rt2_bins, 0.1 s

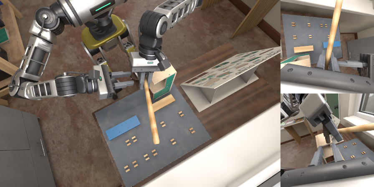R 449 -87 323, 25 89 -38, 96 -27 1, 29. L 505 -54 322, 31 -39 -87, -41 -88 25, 12. Base. Camera 686 -160 806, -32 15 -94, 56 83 -6

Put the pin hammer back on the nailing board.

0 127 116 131 132 127 122 187 128 116 129 123 130 131 249 128 128 128
